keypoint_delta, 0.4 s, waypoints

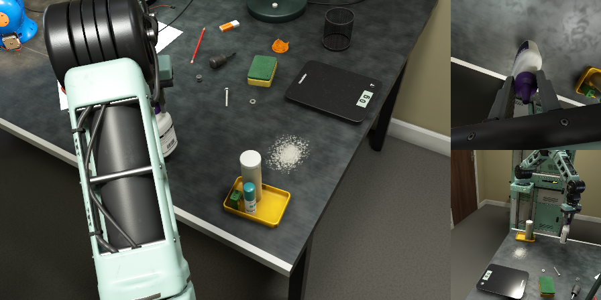R -212 699 694, 0 100 -1, 100 0 8, 29. Camera 885, -6 78 63, 100 8 0

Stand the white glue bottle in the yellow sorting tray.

R640424499510499499490500501
